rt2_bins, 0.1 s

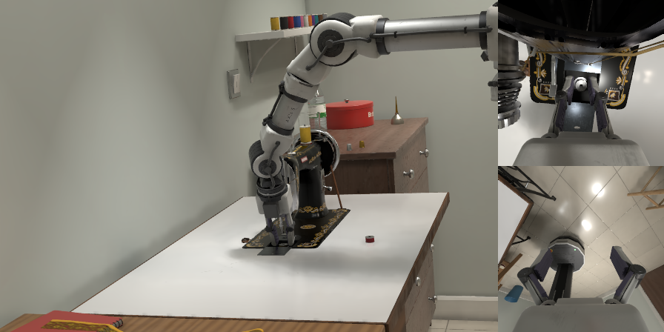R 679 -247 239, 0 0 -100, 0 -100 0, 96. L 594 538 15, 29 -26 -92, -66 -75 0, 25. Camera -1066 1387 498, 89 -42 -16, -44 -89 -9

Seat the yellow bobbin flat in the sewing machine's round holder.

0 128 128 128 128 128 128 0 127 128 127 128 128 128 166
